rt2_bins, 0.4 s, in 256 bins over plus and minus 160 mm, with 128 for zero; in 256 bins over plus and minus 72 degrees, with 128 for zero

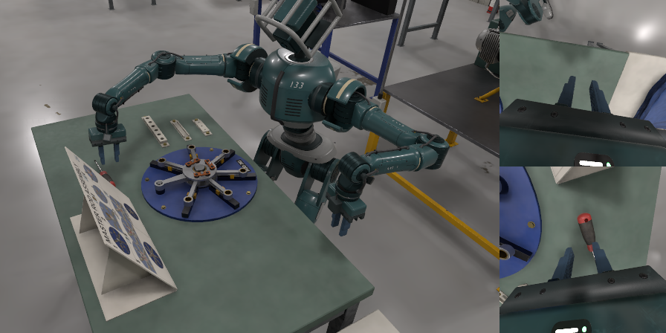R 618 -343 99, 8 -3 -100, 93 -35 9, 36. L 406 429 140, 0 0 -100, 42 91 0, 28. Base. Camera 1212 734 955, -63 -49 -60, -64 77 4

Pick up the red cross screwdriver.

0 135 102 100 127 127 136 172 128 128 128 128 128 128 191 128 128 128
